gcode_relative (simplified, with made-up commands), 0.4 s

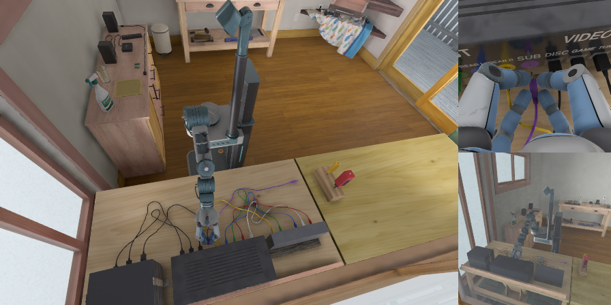R 194 747 87, 10 69 -72, 62 -61 -49, 21, tips 0 -21 155, 17 0 155, 0 20 156, -19 0 155. Base. Camera 213 961 1083, -18 -54 -82, -97 23 7

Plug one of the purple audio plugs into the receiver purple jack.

G91 G1 X-1.0 Y8.2 Z0.2 A-0.5 B0.4 C0.7 S18.5
